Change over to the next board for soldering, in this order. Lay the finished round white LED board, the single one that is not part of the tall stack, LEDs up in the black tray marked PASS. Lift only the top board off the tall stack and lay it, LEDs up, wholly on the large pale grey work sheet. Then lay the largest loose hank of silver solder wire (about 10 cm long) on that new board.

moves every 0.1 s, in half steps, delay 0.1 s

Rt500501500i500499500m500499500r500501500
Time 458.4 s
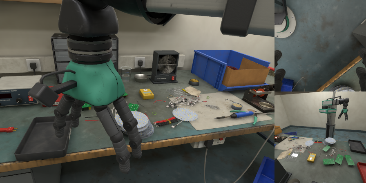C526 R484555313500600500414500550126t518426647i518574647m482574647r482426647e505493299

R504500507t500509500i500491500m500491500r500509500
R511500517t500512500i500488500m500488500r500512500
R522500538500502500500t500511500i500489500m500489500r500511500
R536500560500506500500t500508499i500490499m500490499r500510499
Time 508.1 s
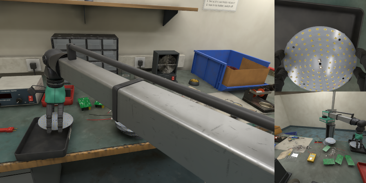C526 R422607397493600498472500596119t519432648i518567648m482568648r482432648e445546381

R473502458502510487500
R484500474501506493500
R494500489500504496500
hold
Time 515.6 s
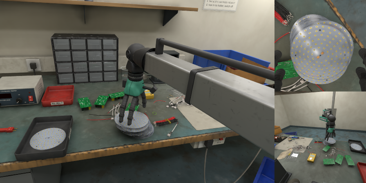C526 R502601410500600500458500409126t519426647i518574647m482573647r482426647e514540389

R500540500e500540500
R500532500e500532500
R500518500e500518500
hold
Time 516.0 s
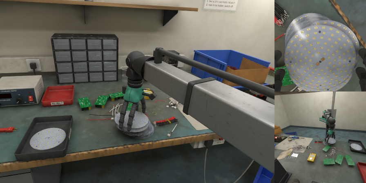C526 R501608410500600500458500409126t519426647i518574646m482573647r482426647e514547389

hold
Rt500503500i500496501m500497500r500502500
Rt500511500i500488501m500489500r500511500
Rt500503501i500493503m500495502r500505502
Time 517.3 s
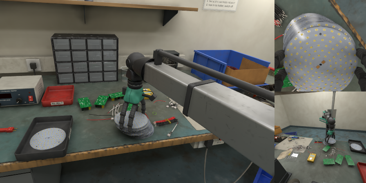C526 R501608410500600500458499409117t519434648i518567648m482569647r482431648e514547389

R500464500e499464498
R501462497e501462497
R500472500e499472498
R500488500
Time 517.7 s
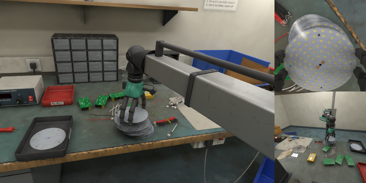C526 R501601410500600500458500409117t519434648i518567648m482568648r482432648e514539389

hold
hold
hold
R509500504
R523500510
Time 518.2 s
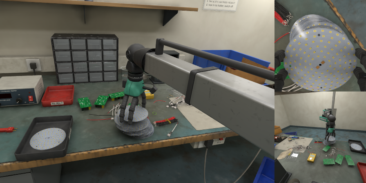C526 R502601410500600500458500409117t519434648i518567648m482568648r482432648e514539389

R546500519
R563500525
R581500534
R590500538
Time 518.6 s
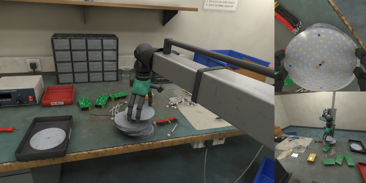C526 R513601415500600500458500409117t519434648i518567648m482568648r482432648e526539394

R595500538
R595500538t500508502i500489503m500486503r500514503
R596500540
R596500540
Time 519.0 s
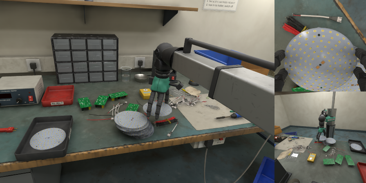C526 R534601424500600500458500409117t519434648i518567648m482568648r482432648e545539401

R595500538
R595500538
R595500538
R595500538
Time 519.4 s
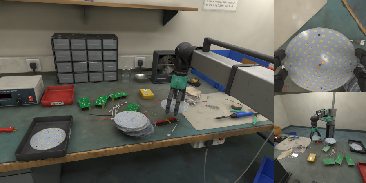C526 R555601433500600500458500409117t519434648i518567648m482569648r482432648e563539409

R595500538
R593500539
R584500535
R572500530
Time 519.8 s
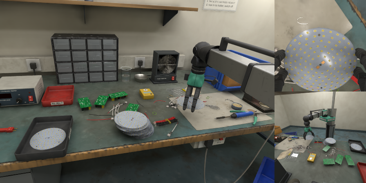C526 R575601441500600500458500409117t519434648i518567648m482569648r482432648e581539417

R551500520
R532500513
R512500505
hold
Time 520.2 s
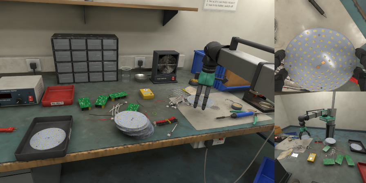C526 R585601445500600500458500409117t519434648i518567648m482569648r482432648e588539420

R500500500
hold
R500502500
R500510500e498510501
R500524500e498526501
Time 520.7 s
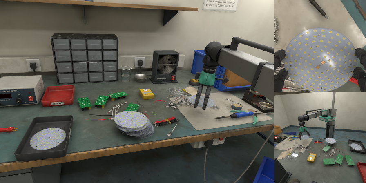C526 R585601445500600500458500409117t519434648i518567648m482569648r482432648e588540420

R500540500e500536500
R500552500e500544500
R500558500e500544500
R500556500e498544501
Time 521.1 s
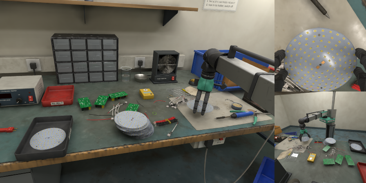C526 R585611445500600500458500409117t519434648i518567648m482569648r482432648e588549420

R500554500e498544501
R500542500e498542501
R500524500e500524500
hold
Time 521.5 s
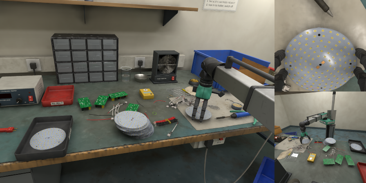C526 R585619445500600500458500409117t519434648i518567648m482569648r482432648e588557420

hold
Rt499508502i501489502m501485503r501514503
hold
Ri501490502m501485503r501514503
Rt499506502i501492502m501488503r501511503
Rt500501501i500497501m500494502r500505502
Rt500498500i500503500m500501500r500498500
Rt500496499i500507499m500505499r500495499
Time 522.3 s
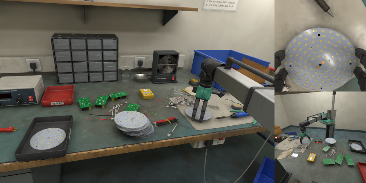C526 R585619445500600500458500409119t518433648i518567648m482569648r482431648e588557420

Rt500496499m500505499
Rt500495499
hold
hold
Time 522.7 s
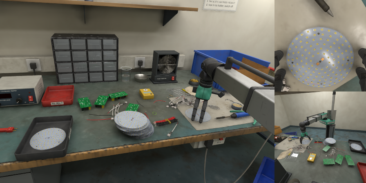C526 R585619445500600500458500409126t518427647i518574647m482574646r482427647e588557420

hold
R500492500e498492501
R500478500e498478501
R500466500e498466501
R500466500e500466500
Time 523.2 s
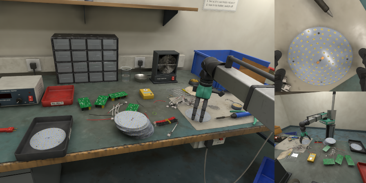C526 R585616445500600500458500409126t518426647i518574647m482574646r482427647e588553420

R500480500e500480500
hold
hold
hold
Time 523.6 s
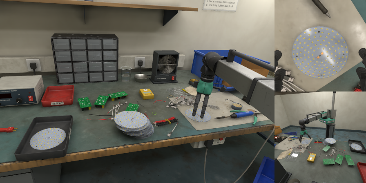C526 R585612445500600500458500409126t518426647i518574647m482574646r482427647e588550420

hold
R506500506t500505500i500495500m500495500r500504500
R516500514t500512500i500488500m500488500r500511500
R532500526500498500500m500488500r500511500
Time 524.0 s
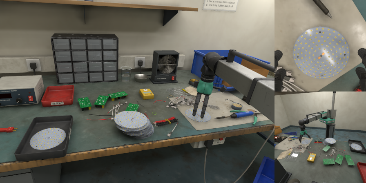C526 R587612447500600500458500409121t518432647i518568647m482569647r482431647e589551422

R543500538t500509499i500490499m500489499r500510499
R548500545500498500500t500506499i500490499m500489499r500510499
R550500544500496500500t500506500i500489500m500488500r500510500
R553500544500496500500t500506500i500488500m500487500r500511500
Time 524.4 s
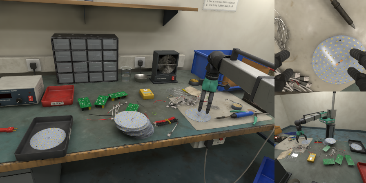C526 R597612456500600500460500408097t518442646i518555646m482554646r482445647e598551431

R551500545t500506500i500487498m500487496r500512499
R550500544500498500500t500507500i500488494m500487492r500511496
R546500539500496500500t500508500i500487488m500486485r500512490
R534500530t500509499i500489486m500495493r500512485
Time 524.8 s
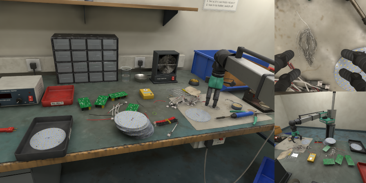C526 R608612465499600500462500407072t518451647i518539641m482537639r482459643e608551440

R523500517t500509495i500496493m500496493r500504493
R511500508t500509491i500497494m500498496r500504493
Rt500510488i500499498m500498496
Rt500505493
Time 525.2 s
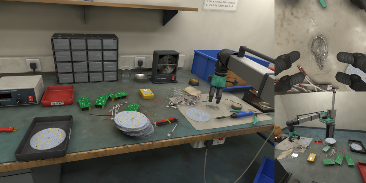C526 R611612468500600500462500407053t518463638i518532631m482532631r482467632e611551443

Rt500503496
Rt500502496
Rt500503499i500498499m500498500r500502499
R500508500t500499501i500500499m500500501r500500499e497508499
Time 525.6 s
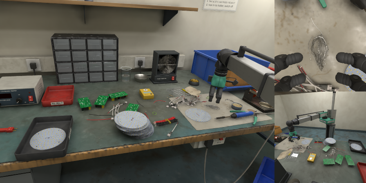C526 R611612468500600500462500407049t518467632i518532631m482532630r482468631e611551443

R500524500t500501499m500499500e497524499
R500540500i500501500m500501500r500499500e497538499
R500548500e497544499
R500546500t500500499e498544501
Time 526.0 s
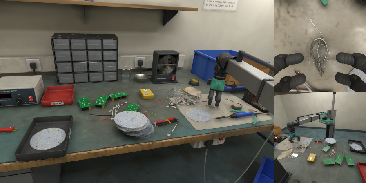C526 R611619468500600500462500407048t518468632i518532630m482532631r482468630e610558443

R500534500t500500499e498534501
R500516500e498516501
hold
hold
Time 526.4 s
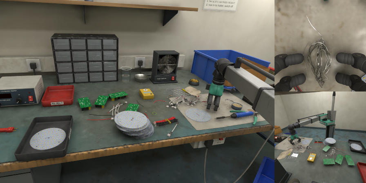C526 R611624468500600500462500407048t518468630i518532630m482532630r482468630e610562443

Rt500503501i500497501m500497501r500503501
Rt500505500i500495500m500495500r500505500
Rt500504500
Rt500506500i500495500m500495500r500505500
Ri500495500m500495500r500505500
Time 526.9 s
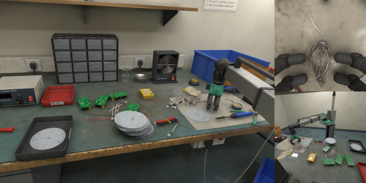C526 R611624468500600500462500407040t518472631i518527630m482528630r482472630e610562443

Ri500495500m500495500r500505500
Rt500498500i500500501m500495500r500505500
Rm500495500r500499500
Rm500495500r500499500
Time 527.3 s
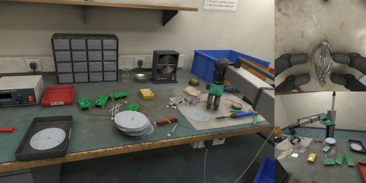C526 R611624468500600500462500407036t518474631i518526631m482522630r482477631e610562443

Ri500501500m500495500
Rm500495500
Rm500495500
Rm500495500
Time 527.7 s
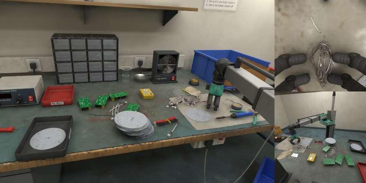C526 R611624468500600500462500407037t518473631i518526631m482517631r482475631e610562443

Rt500504499i500497499m500498499r500503499
Rt500507498i500493498m500495497r500508498
Rt500509497i500489496m500492495r500512496
Rm500491495r500511496
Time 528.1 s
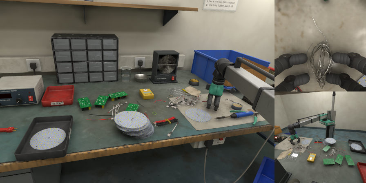C526 R611624468500600500462500407036t518474631i518526630m482516631r482475631e610562443

Rt500507497
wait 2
R500496500500500500500
R500484500e499484498
R500470500e500470500
R500462500e500462500
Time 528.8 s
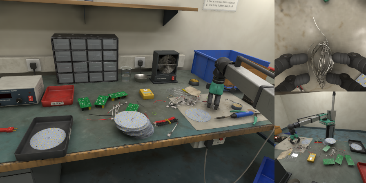C526 R611620468500600500462500407036t518474631i518526631m482516631r482475631e610559443

R500466500e500466500
R500480500e500480500
hold
hold
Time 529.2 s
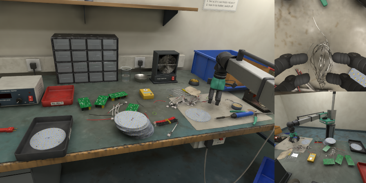C526 R611616468500600500462500407036t518474631i518526631m482516631r482475631e610554443

hold
hold
R489500492
R475500482
R453500466
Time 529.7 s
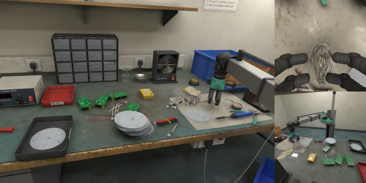C526 R609616467500600500463500407036t518474631i518526631m482516631r482475631e608554441

R438500456
R429500447
R424500445
R426500446
